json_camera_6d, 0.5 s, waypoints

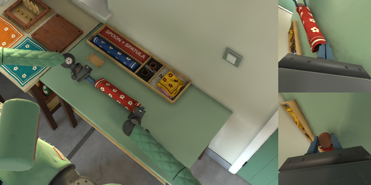R 8 108 1947, 23 -32 92, -44 81 40, 40. L -252 -49 2050, 71 62 33, -65 41 64, 2. Base. Camera 1809, 0 -47 -88
{"right": {"position": [0.008, 0.108, 1.947], "rotation": [0.869, 0.494, -0.046, -0.437, 0.807, 0.397], "gripper": 0.040}, "left": {"position": [-0.252, -0.049, 2.050], "rotation": [-0.261, 0.669, -0.695, -0.652, 0.409, 0.639], "gripper": 0.002}, "base": [0.000, 0.000, 0.000]}

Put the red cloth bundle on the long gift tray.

{"right": {"position": [0.009, 0.108, 1.947], "rotation": [0.868, 0.495, -0.043, -0.440, 0.805, 0.398], "gripper": 0.000}, "left": {"position": [-0.249, -0.054, 2.053], "rotation": [-0.287, 0.700, -0.654, -0.635, 0.372, 0.677], "gripper": 0.003}, "base": [0.000, 0.000, 0.000]}
